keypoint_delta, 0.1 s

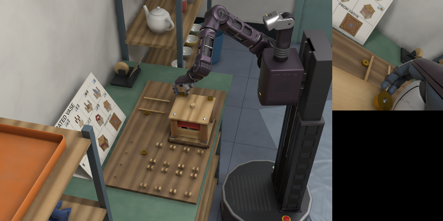R 22 1281 1541, 0 100 1, -85 -1 53, 35, tips 11 15 104, 21 63 105, 6 63 105, -8 35 50, -18 33 45. Base. Camera 1468, -3 67 74, 100 4 0

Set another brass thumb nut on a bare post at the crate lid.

R500493500496501503504501498t502501501i499500500m500501500r500499503l500500504 B500500500
